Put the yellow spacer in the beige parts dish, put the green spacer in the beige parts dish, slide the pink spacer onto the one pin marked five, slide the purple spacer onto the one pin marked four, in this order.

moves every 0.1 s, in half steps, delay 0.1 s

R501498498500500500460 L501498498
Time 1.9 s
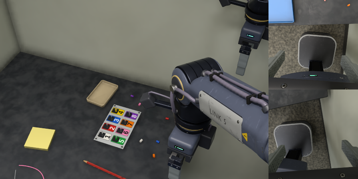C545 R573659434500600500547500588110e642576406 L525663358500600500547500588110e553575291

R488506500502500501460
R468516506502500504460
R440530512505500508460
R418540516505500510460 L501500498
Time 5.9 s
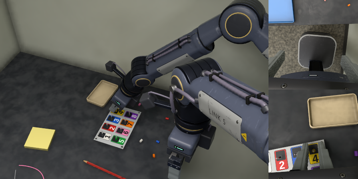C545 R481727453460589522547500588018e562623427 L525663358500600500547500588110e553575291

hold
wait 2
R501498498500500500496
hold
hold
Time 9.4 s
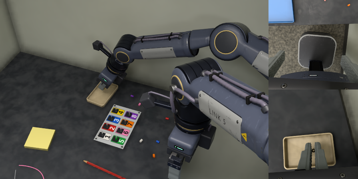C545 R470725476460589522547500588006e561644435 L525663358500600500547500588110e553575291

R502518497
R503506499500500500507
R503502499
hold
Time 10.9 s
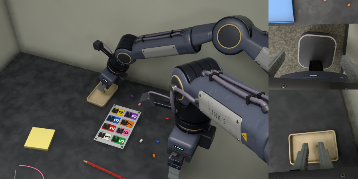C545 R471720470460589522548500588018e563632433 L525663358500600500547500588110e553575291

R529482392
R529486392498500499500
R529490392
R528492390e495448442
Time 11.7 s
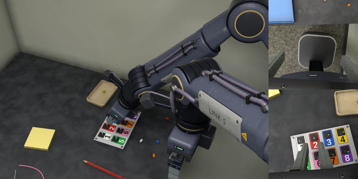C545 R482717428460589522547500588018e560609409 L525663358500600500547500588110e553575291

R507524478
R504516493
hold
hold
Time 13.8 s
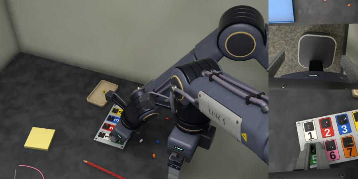C545 R483728424460589522547500588010e555615405 L525663358500600500547500588110e553575291

hold
R501498498500500500497
hold
hold
hold
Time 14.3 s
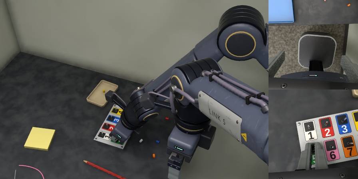C545 R482728423460589522547500588006e555615405 L525663358500600500547500588110e553575291

R503492499500500500506
R503484499
R503476499
R503472499
R501470498
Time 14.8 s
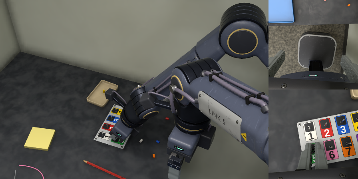C545 R483725423460589522547500588006e557612406 L525663358500600500547500588110e553575291

R501468503
R494472520
R489476540
R478484564
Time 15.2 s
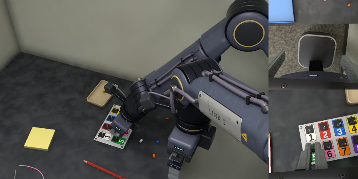C545 R482719426460589522547500588006e560610410 L525663358500600500547500588110e553575291

R471494582
R469500592
R470502595
R468504594
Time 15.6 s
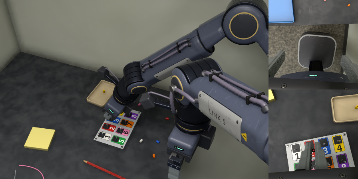C545 R477718440461589521548500588006e561616420 L525663358500600500547500588110e553575291

R468506591
R467510593
R468516587
R479524563
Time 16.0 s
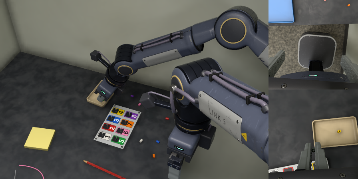C545 R469720462461590521547500588006e560635431 L525663358500600500547500588110e553575291

R490526538
R496516514
hold
hold
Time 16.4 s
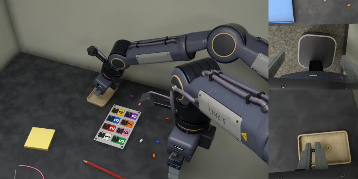C545 R467725469461589521547500588006e559643432 L525663358500600500547500588110e553575291

hold
hold
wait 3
R502510497
R502522497499498502500
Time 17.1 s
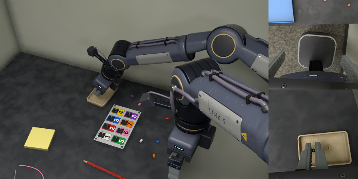C545 R466725469460589521547500588006e558643432 L525663358500600500547500588110e553575291

R502524497
R503512499500500500510
R501502498500500500507
hold
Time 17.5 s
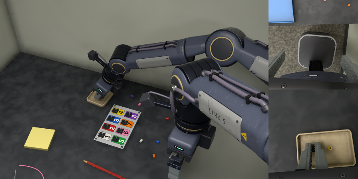C545 R466729469460589521547501588013e558646432 L525663358500600500547500588110e553575291

hold
R503500499
hold
hold
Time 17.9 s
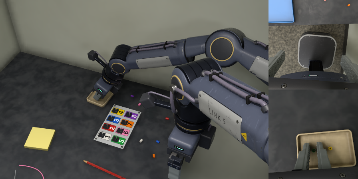C545 R466729469460589521547501588013e558646432 L525663358500600500547500588110e553575291

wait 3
R501478498
R503462499501498498505
R504460498503492492500
R507472497505484484500
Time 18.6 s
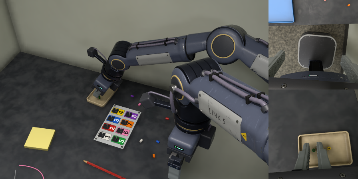C545 R467724469460589521546500589013e559644432 L525663358500600500547500588110e553575291

R515478495507478478500
R525482495507474474500
R530486493508472472500
R531490492508472472500
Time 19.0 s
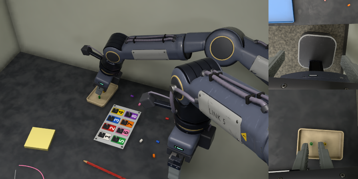C545 R470720468474595519527488595018e557644429 L525663358500600500547500588110e553575291

R533492493508472472500
R533494493508472472500
R533496493511472472500
R533498493509472470500
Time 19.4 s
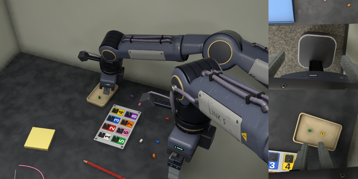C545 R477719467488597522504479598018e555645427 L525663358500600500547500588110e553575291

R533496493508472472500
R536498492508472472500
R536498492508472472500
R536498492509472470500
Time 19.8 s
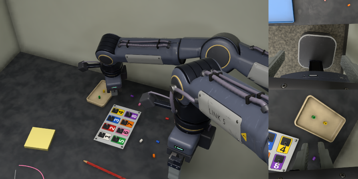C545 R483719466503596526480475595018e553645424 L525663358500600500547500588110e553575291

R533498493508472472500
R533498493508472472500
R533500493508472472500
R533500493510472473500
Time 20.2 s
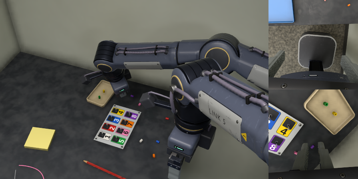C545 R489719465515593533459475588018e552644422 L525663358500600500547500588110e553575291

R533500493510472473500
R533500493508472472500
R533502493508472472500e495496492
R533504493508472472500e497496493
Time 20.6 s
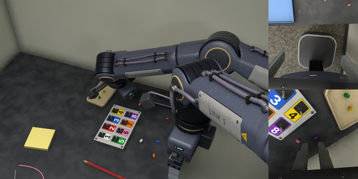C545 R496720463526586544436481574018e552640419 L525663358500600500547500588110e553575291

R533504493508472472500
R533506493509472470500
R529510495508472472500
R523516493508472472500
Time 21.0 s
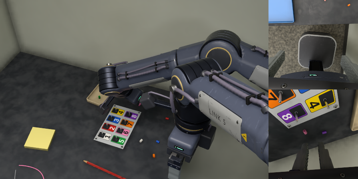C545 R502722462532577555419492559018e551639417 L525663358500600500547500588110e553575291

R515518498507478478500
R507516500505484484500
R503512499503492492500
R501508498
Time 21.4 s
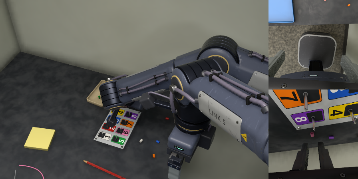C545 R504725462534571562412500548018e549641414 L525663358500600500547500588110e553575291

hold
hold
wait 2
R503510499
R503520499
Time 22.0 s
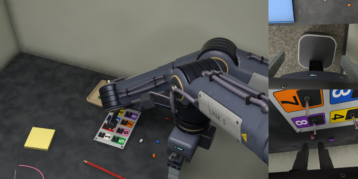C545 R503726462534571562412500548018e549642414 L525663358500600500547500588110e553575291

R503520499
R502510501
hold
hold
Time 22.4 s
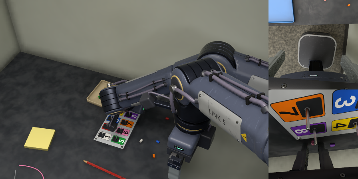C545 R504730462534571562412500548018e549645414 L525663358500600500547500588110e553575291

hold
R501498498501500498495
hold
hold
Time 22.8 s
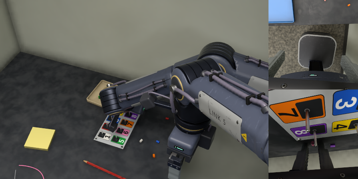C545 R504730462535570562412501548018e548646414 L525663358500600500547500588110e553575291

hold
R502498501499500502496
hold
R503498499500500500497
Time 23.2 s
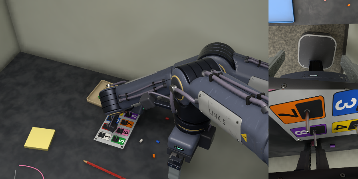C545 R503730462534571562412500548009e548645414 L525663358500600500547500588110e553575291

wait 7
R503500499
hold
hold
R503490499
R503480499499500502500
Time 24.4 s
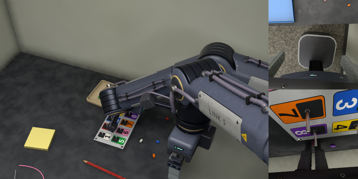C545 R504730462534571562412500548006e548645414 L525663358500600500547500588110e553575291

R501470498495506511500
R499466497489512521500
R498466492483516527500
R495468485481516530500
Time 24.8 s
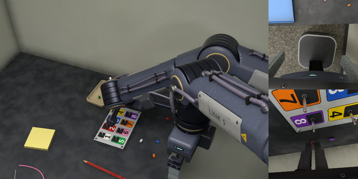C545 R503725462531575558414496552006e551639416 L525663358500600500547500588110e553575291

R490472475481518530500
R487478468479518532500
R485486464479518532500
R487490465479520532500
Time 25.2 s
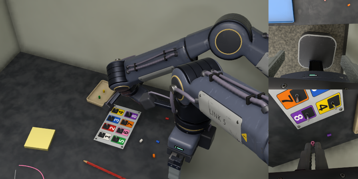C545 R501720457520588544423486563006e556628421 L525663358500600500547500588110e553575291

R486492463479520532500
R484494461479518532500
R486496463481518530500
R486496463481518530500
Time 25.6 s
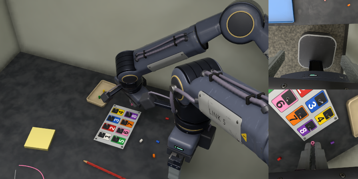C545 R498718449502596527438479576006e564619426 L525663358500600500547500588110e553575291

R485496464481518533500
R485498464479518532500
R486500463479518532500
R484500461481518530500e523490520
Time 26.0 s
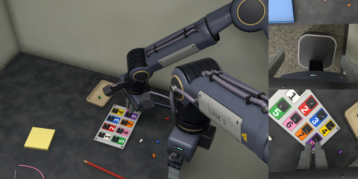C545 R495718443485597517452478585006e568616429 L525663358500600500547500588110e553575291

R484502461481518530500
R485502464479518532500
R486502463481518533500
R486502463481518533500
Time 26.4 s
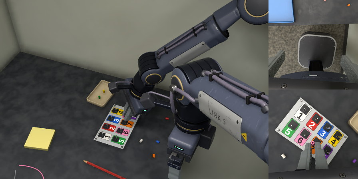C545 R491719434463593505470483594006e573613432 L525663358500600500547500588110e553575291

R484504461481518530500
R485506464481518530500
R485510464479518532500
R487512465482516531500
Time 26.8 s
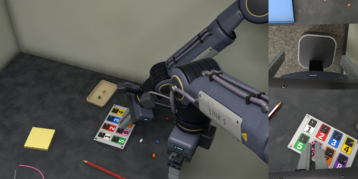C545 R487720427444583500486491599006e570611427 L525663358500600500547500588110e553575291

R489516476485514526500
R493516486488512523500
R499514497491508513500
R501508498
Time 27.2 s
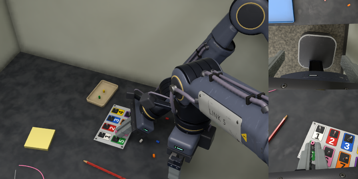C545 R485723423430571498497500600006e564613422 L525663358500600500547500588110e553575291

hold
R501500498
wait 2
R501500498
R501502498
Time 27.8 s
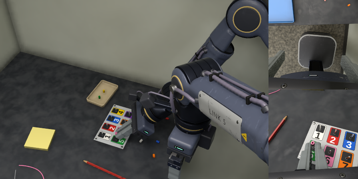C545 R485724423429571498497500600006e564614422 L525663358500600500547500588110e553575291

R500504500
hold
R503502499
R502502497
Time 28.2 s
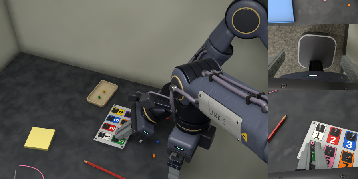C545 R485725423429571498497500600006e564614422 L525663358500600500547500588110e553575291

R501504498
R501504498
R503502499
hold
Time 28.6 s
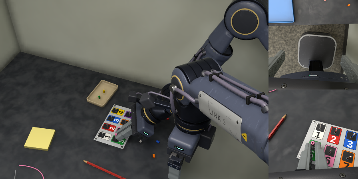C545 R485726423429571498497500600006e563615422 L525663358500600500547500588110e553575291

hold
R501502498
R501508498499500497500
R503508499501500484500
R503504499502500471500
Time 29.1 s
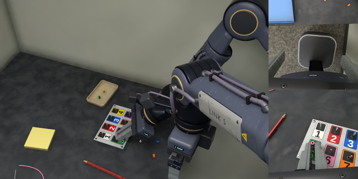C545 R485727423431572497497501600006e563616423 L525663358500600500547500588110e553575291

R503500499502500463500
R503500499502500463500
R503500499502500463500
R503502499500500462500
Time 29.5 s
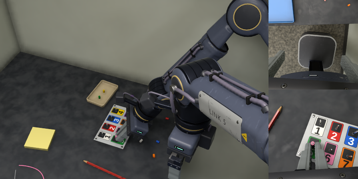C545 R486728423451587499497500600006e565617427 L525663358500600500547500588110e553575291

R503502499500500462500
R503504499500500462500
R503504499502500463500
R503504499502500468507
